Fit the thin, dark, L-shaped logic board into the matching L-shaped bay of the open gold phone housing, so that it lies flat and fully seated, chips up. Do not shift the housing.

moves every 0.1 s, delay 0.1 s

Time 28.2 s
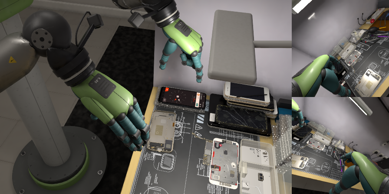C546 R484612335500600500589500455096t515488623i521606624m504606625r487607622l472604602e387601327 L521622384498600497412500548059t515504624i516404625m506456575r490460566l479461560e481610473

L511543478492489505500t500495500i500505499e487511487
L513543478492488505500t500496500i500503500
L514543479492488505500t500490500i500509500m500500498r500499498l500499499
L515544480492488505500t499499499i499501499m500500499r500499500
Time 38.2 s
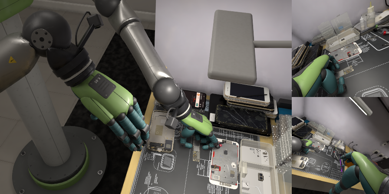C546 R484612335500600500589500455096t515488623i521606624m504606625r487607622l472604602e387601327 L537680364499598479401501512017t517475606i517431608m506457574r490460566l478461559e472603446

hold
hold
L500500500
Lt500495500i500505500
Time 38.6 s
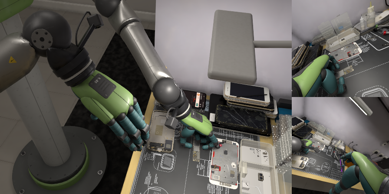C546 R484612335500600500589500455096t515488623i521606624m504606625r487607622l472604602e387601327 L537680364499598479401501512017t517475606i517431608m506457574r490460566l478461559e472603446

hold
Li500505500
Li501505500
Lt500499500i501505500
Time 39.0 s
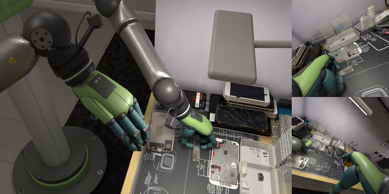C546 R484612335500600500589500455096t515488623i521606624m504606625r487607622l472604602e387601327 L537680364499598479401501512010t517471606i517436608m506457574r490460566l478461559e472603446

Lt500498500i501505500
Lt500499500i500501499
Lt500499499i500503498
L500501500t501497498i501505497m500500497r500500497l501499498
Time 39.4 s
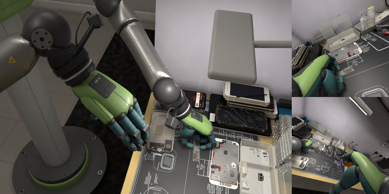C546 R484612335500600500589500455096t515488623i521606624m504606625r487607622l472604602e387601327 L537680364499598479401501512008t517470607i518438608m506457574r490460566l478461559e472603446

Lt501495498i501507497
L500502499m500500497r500500497l501499497
Lt500494497i501508496m500500497r500500497
L499501500m500500497r500500497l500500498
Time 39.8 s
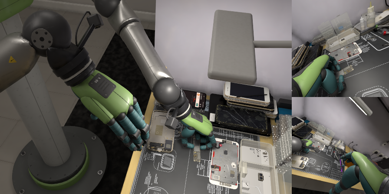C546 R484612335500600500589499455096t515488623i521606624m504606625r487607622l472604602e387601327 L537680363499598479401502512007t518470607i518438608m506457571r490460563l479460557e471603445

Lm500500497r500500497l500500498
hold
Lm500500497r500499497l500499498
hold
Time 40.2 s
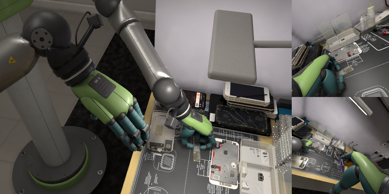C546 R484612335500600500589499455096t515488623i521606624m504606625r487607622l472604602e387601327 L537680363499598479401501512007t518470607i518438608m506456568r490460560l479460554e472603446

Lm500500497l500499498
Lr499499498l500499498
L500498500
L500495500m500499499
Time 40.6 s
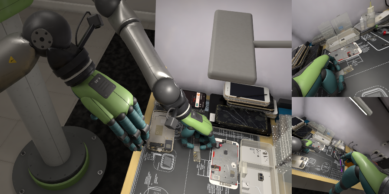C546 R484612335500600500589499455096t515488623i521606624m504606625r487607622l472604602e387601327 L537680363499598479401501512007t518470607i518438608m506456564r490459557l478459552e472603446

L500492500r500498499
L500491500
L499490501
L495488505500501499500e514501522
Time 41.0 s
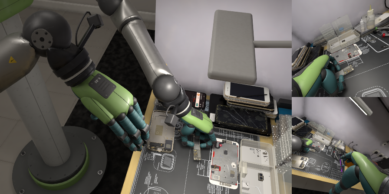C546 R484612335500600500589500455096t515488623i521606624m504606625r487607622l472604602e387601327 L536677363499598479401501512008t518470607i518438608m506455563r490457556l478458551e474603448

L489488513499501498500
L480490521499502498500
L473494527500503498500
L471498529500503497500
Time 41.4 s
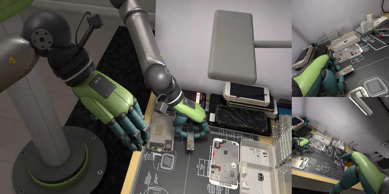C546 R484612335500600500589500455096t515488623i521606624m504606625r487607622l472604602e387601327 L532673369501598478401504514008t518470607i518438608m506455563r490457556l478458551e480606463

L473503527500502497500
L478508522500502498500e501508529
L484510516e500505519
L491511510e498504510
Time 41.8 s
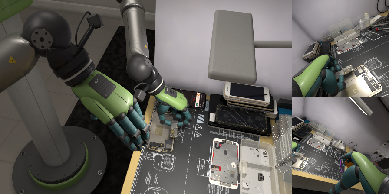C546 R484612335500600500589500455096t515488623i521606624m504606625r487607622l472604602e387601327 L520674381505597478402509517008t518470607i518438608m506455563r490457556l478458551e482611479

L495509504
hold
L500501500
hold
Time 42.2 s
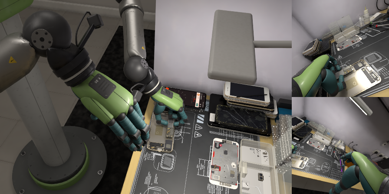C546 R484612335500600500589500455096t515488623i521606624m504606625r487607622l472604602e387601327 L518677383505597478402509518008t518470607i518438608m506455563r490457556l478458551e482612482

hold
L500500500499501500500
L500500500498501500500
L500502501
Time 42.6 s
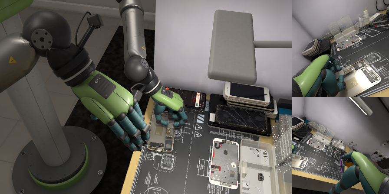C546 R484612335500600500589500455096t515488623i521606624m504606625r487607622l472604602e387601327 L518677383504597477402509518008t518470607i518438608m506455563r490457556l478458551e482612482

L500504500
L500505500
L500503500t499494497m500499499
L500501500
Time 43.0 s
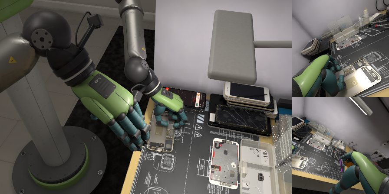C546 R484612335500600500589499455096t515488623i521606624m504606625r487607622l472604602e387601327 L518679383504597476402509518008t518470607i518438608m506455563r490457556l478458551e481613483

hold
hold
Lt500497498i501504498
Lt501500500i500501500
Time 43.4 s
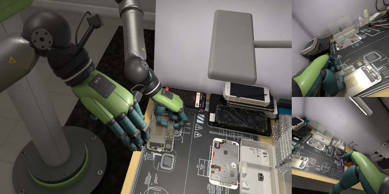C546 R484612335500600500589500455096t515488623i521606624m504606625r487607622l472604602e387601327 L518679383504597476402509518008t517470607i518438608m506455562r490457556l478458551e481613483

Lt500501500i500499500
Lt500502500i500498500
Lt500503500i500497500
Lt500501500m500501505r500501502l500501503
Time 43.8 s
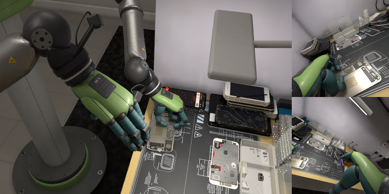C546 R484612335500600500589500455096t515488623i521606624m504606625r487607622l472604602e387601327 L518679383504597476402509518010t517471607i518437608m506455562r490457556l478458551e481613483

Lm500502507r500502506
L499501500i500500499m500502507r500502504l501502506
L498501500m500500506r500503504
L497500501m500500505r500502504l500500503
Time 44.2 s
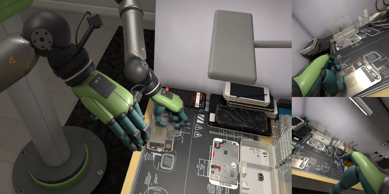C546 R484612335500600500589500455096t515488623i521606624m504606625r487607622l472604602e387601327 L518679383504597476402509518011t518472607i518435608m506457569r490459560l478460555e481613483

L497497501l500500502
L498492501l500500502
L497485504r500499502
L494476509
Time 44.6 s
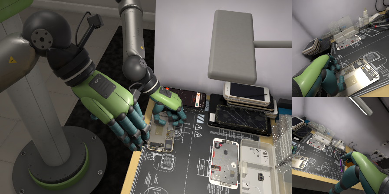C546 R484612335500600500589500455096t515488623i521606624m504606625r487607622l472604602e387601327 L517676384504597476402509518011t518472607i518435608m506457574r490461564l478461559e481613484

L491473514e509491520
L489473517e508490522
L490478517e506493520
L492484513
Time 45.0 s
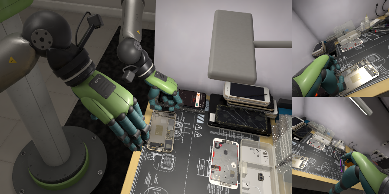C546 R484612335500600500589500455096t515488623i521606624m504606625r487607622l472604602e387601327 L513665390505597476402509518011t518472607i518435608m506457574r490460566l478461559e484610491

L495490508500501500500
hold
L500500501500500500500
hold
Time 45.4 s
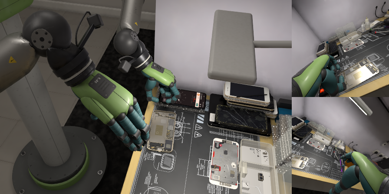C546 R484612335500600500589500455096t515488623i521606624m504606625r487607622l472604602e387601327 L511661394505597476402509519011t518472607i518435608m506457574r490460566l478461559e485608496

hold
hold
hold
hold
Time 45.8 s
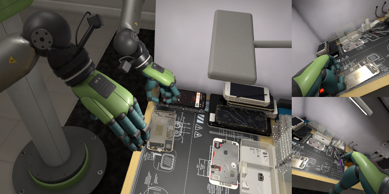C546 R484612335500600500589500455096t515488623i521606624m504606625r487607622l472604602e387601327 L511661394505597476402509519011t518472607i518435608m506457574r490460566l478461559e485608496

hold
hold
hold
hold
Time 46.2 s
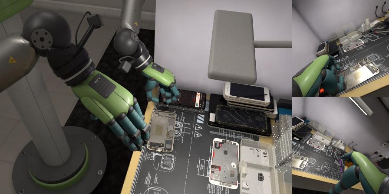C546 R484612335500600500589500455096t515488623i521606624m504606625r487607622l472604602e387601327 L511661394505597476402509519011t518472607i518435608m506457574r490460566l478461559e485608496

hold
hold
hold
hold
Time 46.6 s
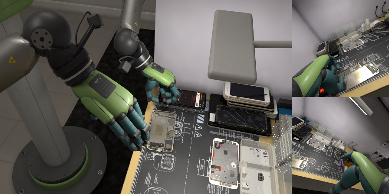C546 R484612335500600500589499455096t515488623i521606624m504606625r487607622l472604602e387601327 L511661394505597476402509519011t518472607i518435608m506457574r490460566l478461559e485608496

hold
hold
hold
hold
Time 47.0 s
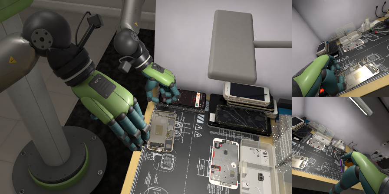C546 R484612335500600500589499455096t515488623i521606624m504606625r487607622l472604602e387601327 L511661394505597476402509519011t518472607i518435608m506457574r490460566l478461559e485608496

done
